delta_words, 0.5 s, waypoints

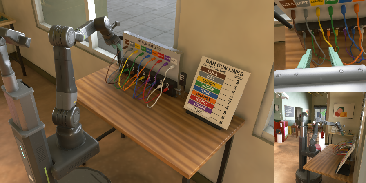R -133 774 1664, 34 87 36, 72 0 -70, 44. Base. Camera 1061, 0 56 83, 100 0 0

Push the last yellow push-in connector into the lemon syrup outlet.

done
